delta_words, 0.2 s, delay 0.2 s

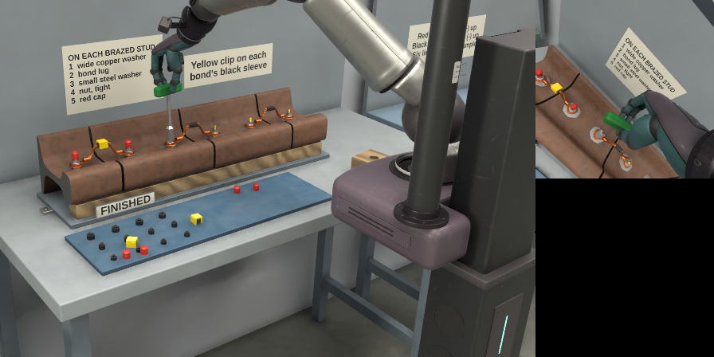R -211 499 1600, 0 100 0, -77 0 63, 14, tips 14 32 124, 23 61 125, 5 61 125, -10 43 56, -22 42 51. Base. Camera 1539, 2 41 91, 100 -4 0

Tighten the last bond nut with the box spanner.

R right 1 down 4 away 2 cw 11 close 14t504530487i498484494m500487494r500500500l500500500 B500500500
